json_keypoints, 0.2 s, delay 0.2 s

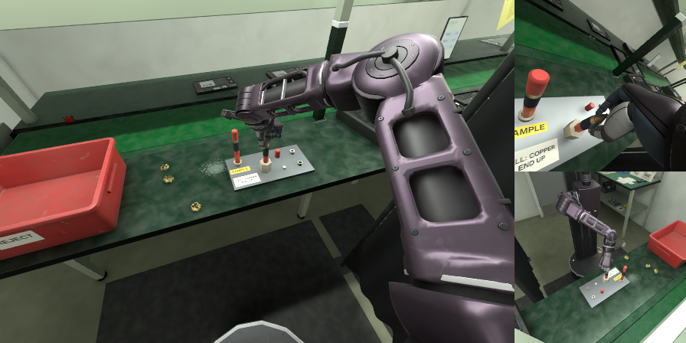R 609 -119 881, 0 -1 -100, 79 -61 0, 11, tips 12 23 104, 13 54 106, 6 38 52, -9 36 47, -18 35 43. Camera 123 -20 1275, 68 -10 -72, -15 -99 -1
{"arm": {"points": [609.6, -118.2, 1000.7, 597.3, -110.0, 880.7, 621.5, -128.7, 880.8], "thumb": [12.2, 23.0, 104.0], "index": [12.7, 54.2, 105.6], "middle": [5.9, 38.2, 52.4], "ring": [-8.8, 36.3, 47.0], "little": [-18.4, 35.4, 43.0]}}

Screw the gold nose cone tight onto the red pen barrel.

{"arm": {"points": [609.3, -118.9, 1002.4, 593.4, -123.0, 882.4, 625.0, -115.7, 882.4], "thumb": [12.4, 21.1, 104.0], "index": [12.7, 57.2, 105.7], "middle": [5.9, 36.2, 58.5], "ring": [-8.8, 34.3, 52.2], "little": [-17.4, 33.4, 47.2]}}
